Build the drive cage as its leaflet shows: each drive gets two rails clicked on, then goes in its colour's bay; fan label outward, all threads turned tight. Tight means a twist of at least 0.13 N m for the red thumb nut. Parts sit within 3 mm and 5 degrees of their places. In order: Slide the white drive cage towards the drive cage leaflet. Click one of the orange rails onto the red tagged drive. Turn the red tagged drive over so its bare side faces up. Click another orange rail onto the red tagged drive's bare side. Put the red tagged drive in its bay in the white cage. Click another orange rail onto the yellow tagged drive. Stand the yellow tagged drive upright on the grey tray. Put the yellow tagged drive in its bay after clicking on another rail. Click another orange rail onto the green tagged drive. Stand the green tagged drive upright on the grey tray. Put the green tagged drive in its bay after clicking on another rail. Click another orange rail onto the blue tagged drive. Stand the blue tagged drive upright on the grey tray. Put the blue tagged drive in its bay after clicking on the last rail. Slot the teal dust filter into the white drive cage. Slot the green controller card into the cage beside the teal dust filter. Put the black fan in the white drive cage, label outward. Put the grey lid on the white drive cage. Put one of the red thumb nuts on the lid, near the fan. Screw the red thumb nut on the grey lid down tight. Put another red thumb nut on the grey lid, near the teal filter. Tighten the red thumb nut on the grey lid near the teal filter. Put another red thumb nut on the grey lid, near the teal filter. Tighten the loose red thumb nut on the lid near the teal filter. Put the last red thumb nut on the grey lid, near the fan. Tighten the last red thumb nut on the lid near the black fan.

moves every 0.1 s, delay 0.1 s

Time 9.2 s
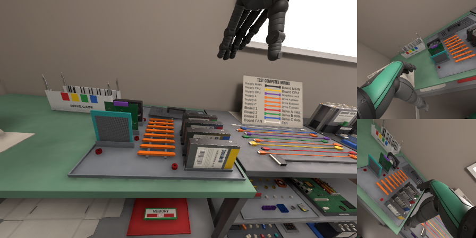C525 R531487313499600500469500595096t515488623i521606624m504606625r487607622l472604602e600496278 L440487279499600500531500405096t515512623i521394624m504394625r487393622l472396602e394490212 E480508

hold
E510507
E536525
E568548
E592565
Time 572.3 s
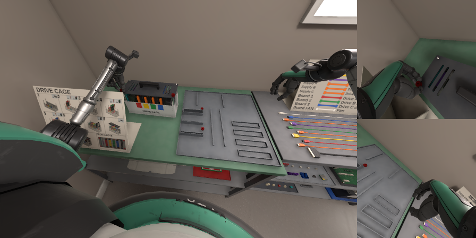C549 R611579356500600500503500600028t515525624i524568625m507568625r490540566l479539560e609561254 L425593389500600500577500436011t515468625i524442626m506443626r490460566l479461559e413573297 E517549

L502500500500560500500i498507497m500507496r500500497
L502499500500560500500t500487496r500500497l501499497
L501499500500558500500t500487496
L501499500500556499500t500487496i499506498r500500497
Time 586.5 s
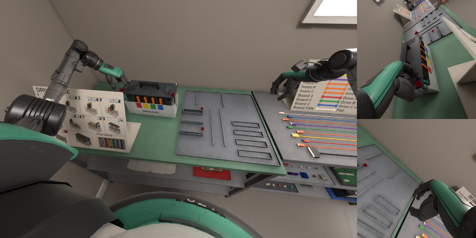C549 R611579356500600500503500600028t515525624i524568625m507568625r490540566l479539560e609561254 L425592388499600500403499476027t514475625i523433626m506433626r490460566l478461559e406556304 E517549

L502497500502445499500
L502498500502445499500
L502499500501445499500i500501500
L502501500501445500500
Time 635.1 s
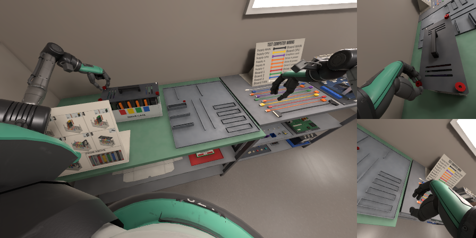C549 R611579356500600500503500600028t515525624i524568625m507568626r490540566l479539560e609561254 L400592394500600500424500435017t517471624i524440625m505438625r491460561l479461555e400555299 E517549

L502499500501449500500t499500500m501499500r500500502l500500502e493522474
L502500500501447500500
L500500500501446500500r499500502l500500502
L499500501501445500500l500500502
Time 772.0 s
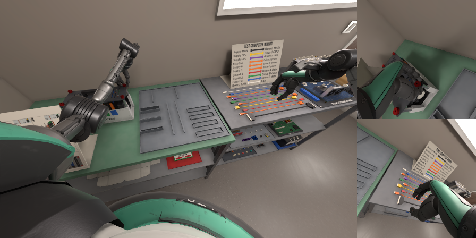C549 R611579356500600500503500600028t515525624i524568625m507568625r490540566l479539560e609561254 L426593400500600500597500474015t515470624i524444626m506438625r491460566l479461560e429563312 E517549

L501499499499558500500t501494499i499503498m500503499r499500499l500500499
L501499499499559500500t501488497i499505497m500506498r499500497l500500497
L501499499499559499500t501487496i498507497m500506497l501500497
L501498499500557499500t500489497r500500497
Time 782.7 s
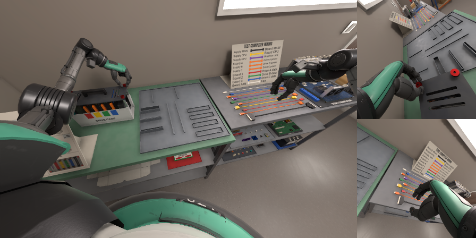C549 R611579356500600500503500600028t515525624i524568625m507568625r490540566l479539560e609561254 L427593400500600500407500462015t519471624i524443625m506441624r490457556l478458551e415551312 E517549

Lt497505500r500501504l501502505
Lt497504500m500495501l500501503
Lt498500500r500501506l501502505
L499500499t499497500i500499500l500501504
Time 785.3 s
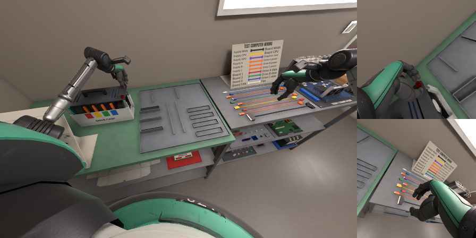C549 R611579356500600500503500600028t515525624i524568625m507568625r490540566l479539560e609561254 L426593400500600501508501400025t515473624i524434625m506433625r490460566l479461560e403565296 E517549

L500503499
L500503499
L500500500
hold
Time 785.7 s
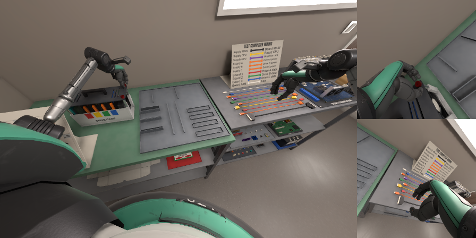C549 R611579356500600500503500600028t515525624i524568625m507568625r490540566l479539560e609561254 L426593400500600500508500400024t515472624i524434625m506433625r490460566l479461560e403565296 E517549

hold
hold
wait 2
L499499499t500498500i500502500m500503500
L500499498t500496500i500504500m500505500
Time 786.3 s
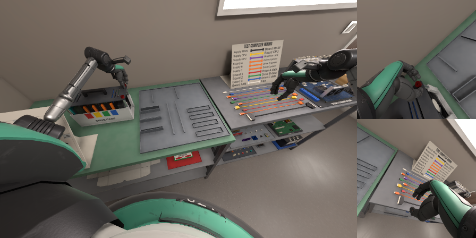C549 R611579356500600500503500600028t515525624i524568625m507568625r490540566l479539560e609561254 L426593400500600500508500400025t515473624i524434625m506433625r490460566l479461560e404564296 E517549

L500499499t500496500i500504500m500505500
Lt500496500i500504500m500505500
Lt500496500i500504500m500505500
Lt500496500i500504500m500505500
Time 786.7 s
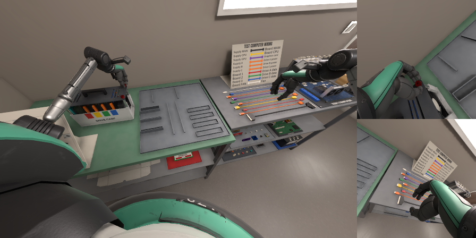C549 R611579356500600500503500600028t515525624i524568625m507568625r490540566l479539560e609561254 L426593400500600500508500400016t515469624i524438625m506439625r490460566l479461560e403564296 E517549

Lt500501500i500504500m500501500
Li500505500
Lt500493498i499502499m500504498
Lt501481494i498507497m499510496r500500497l500500498
Lt502475491i498510495m499513494
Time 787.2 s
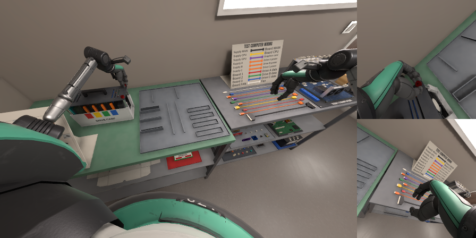C549 R611579356500600500503500600028t515525624i524568625m507568626r490540566l479539560e609561254 L426593400500600500508500400012t515469624i524442626m506441626r490460566l479461560e403564296 E517549

Lr500500497l501500497
Lt502478492r500500497l501500497
L500499500500502500500i498509497r500500497
L500499500500512500500r500500497l500500498
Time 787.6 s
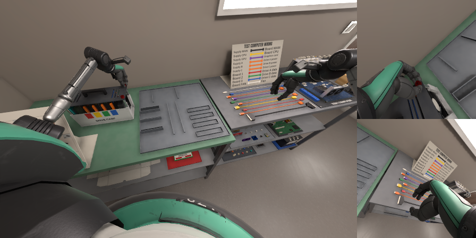C549 R611579356500600500503500600028t515525624i524568625m507568625r490540566l479539560e609561254 L426593400500600500508500400009t515466624i524443624m506442625r490460563l479461557e403564296 E517549

L500499500500522500500i498508497r500500497l500500498
L499499500500526500500
L500499500500525500500t499479492r500499497l500499498
L500499500501516500500
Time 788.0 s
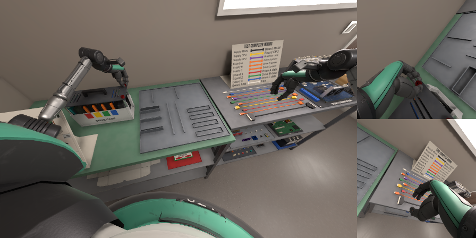C549 R611579356500600500503500600028t515525624i524568625m507568625r490540566l479539560e609561254 L426593400500600500481500402008t518465624i524442625m505443625r490460559l479461554e402563296 E517549

hold
L501499500500501500500t496477491i498511496r499499499l500499498
Lt496474489i497513495m500511494
Lt496471487i497514494m500512493r500499499
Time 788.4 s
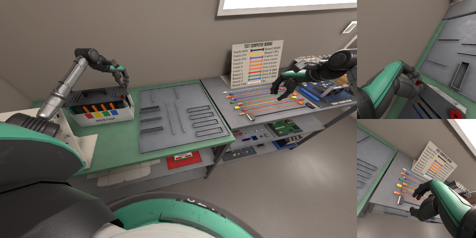C549 R611579356500600500503500600028t515525624i524568625m507568625r490540566l479539560e609561254 L426593400500600500467500406008t519466624i524442625m505444625r490459557l479460552e402562296 E517549

Lt496470486m500513493r500499499l500499499
hold
Lt495470486r500499499
L501499500500502500500
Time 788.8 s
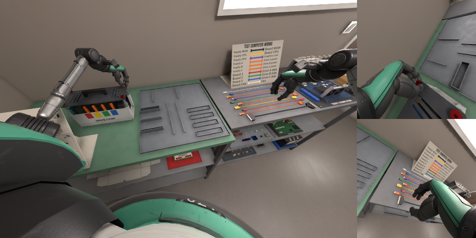C549 R611579356500600500503500600028t515525624i524568625m507568625r490540566l479539560e609561254 L426593400500600500467500406007t519465624i524443625m506444625r490458556l478458551e402562296 E517549

L501499500500508500500
L501499500500515500500
L501499500500518500500
L502499500500517500500t493470486
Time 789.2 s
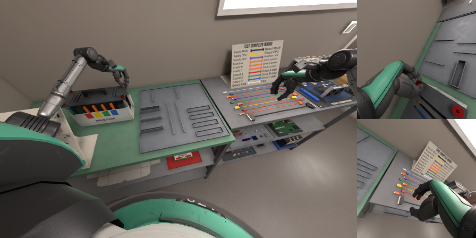C549 R611579356500600500503500600028t515525624i524568625m507568625r490540566l479539560e609561254 L426593400500600500459500409007t519465624i524443625m506444625r490457556l478458550e403562297 E517549

L502499500500511500500
hold
hold
hold
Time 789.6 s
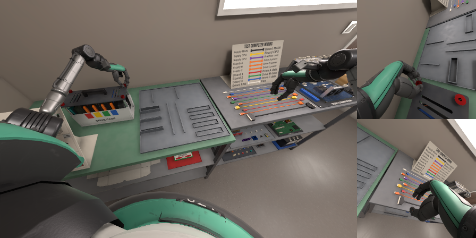C549 R611579356500600500503500600028t515525624i524568625m507568625r490540566l479539560e609561254 L426593400500600500442500418008t519466624i524443625m506444625r490457556l478458550e404560300 E517549

Lt492470486i497513495
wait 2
L501499500500506500500
L502499500500511500500
L502499500500508500500
hold
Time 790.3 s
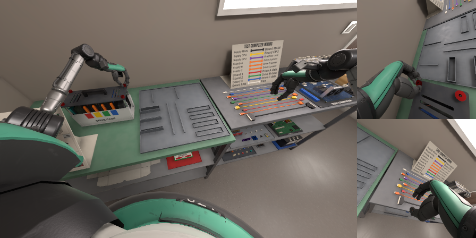C549 R611579356500600500503500600028t515525624i524568625m507568625r490540566l479539560e609561254 L426593400500600500438500422008t513465624i524442625m506444625r490457556l478458550e405560301 E517549

Li497514494m499512494
hold
hold
L500499500
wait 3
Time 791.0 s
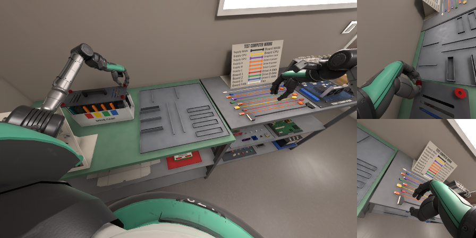C549 R611579356500600500503500600028t515525624i524568625m507568625r490540566l479539560e609561254 L426593400500600501434500425008t513465624i523441625m505444625r490457556l478458550e405560301 E517549

L501499500t499481493i499509497m500508497
L502499500500501500500t500497499i500502499m500501499
Lt500501500i500499500m500499500
L502500500499500500500t500501500i499498500m500498500
Lt499501500i499498500m500498500
Lt499501499i500497500m500498499
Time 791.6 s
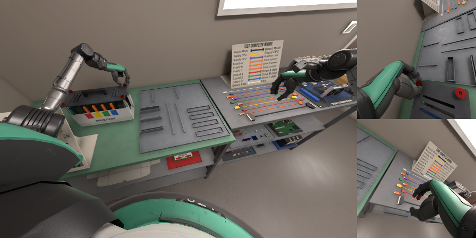C549 R611579356500600500503500600028t515525624i524568625m507568625r490540566l479539560e609561254 L426593400500600500433500425012t514468625i524440625m505442625r490457556l478458550e406559301 E517549

Lt500505499i500493500m500492499r500501502l500501502
L500499500t501506499m501491500r500501504l500501503
L500492500t502505500i500496500m501493501r500503505l501502506
L500483499i500498501m501497501r500501506l501501503
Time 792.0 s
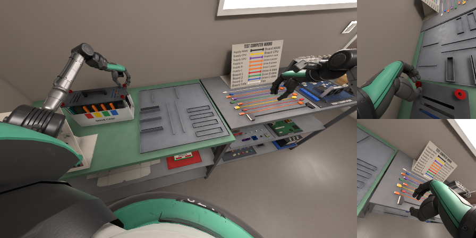C549 R611579356500600500503500600028t515525624i524568625m507568625r490540566l479539560e609561254 L426593400500600500434500425023t513473624i523434625m505435624r490458558l478459552e406559302 E517549

L503475498t501506500i500493500m500493500
L509470496t500511501i500488500m500488500r500500504l500500502
L517468493
L524468491r500500502
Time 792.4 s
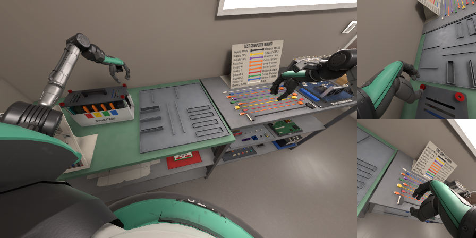C549 R611579356500600500503500600028t515525624i524568625m507568625r490540566l479539560e609561254 L428583399500600500434500425038t515480624i523427625m506427625r490459564l479460556e405557302 E517549

L528467490l500500502
L528469490r500500501
L523475492
L515482494
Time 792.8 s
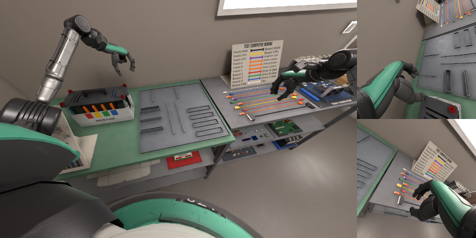C549 R611579356500600500503500600028t515525624i524568625m507568625r490540566l479539560e609561254 L439569395499600500434500425051t514486625i523421625m506421625r490460566l478460558e405555304 E517549

L507491497l501501501
L502497499
hold
hold
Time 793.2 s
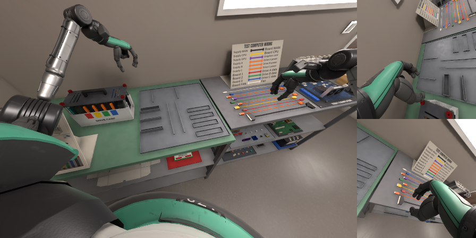C549 R611579356500600500503500600028t515525624i524568625m507568625r490540566l479539560e609561254 L443564393500600500434500425051t514486625i523421625m506421625r490460566l479461559e406554305 E517549

hold
hold
hold
hold
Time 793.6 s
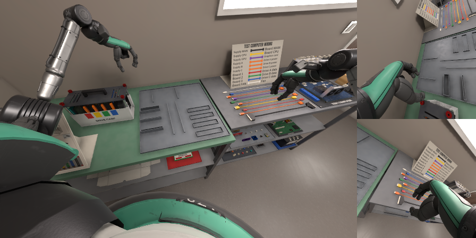C549 R611579356500600500503500600028t515525624i524568625m507568625r490540566l479539560e609561254 L443564393500600500434500425051t514486625i523421625m506421625r490460566l479461560e406554305 E517549

hold
hold
hold
hold
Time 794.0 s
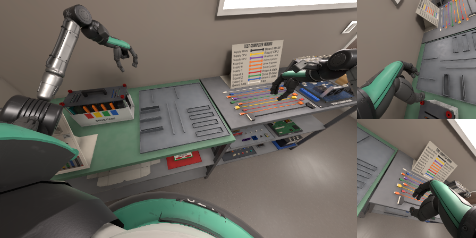C549 R611579356500600500503500600028t515525624i524568625m507568625r490540566l479539560e609561254 L443564393500600500434500425051t514486625i523421625m506421625r490460566l479461560e406554305 E517549

done
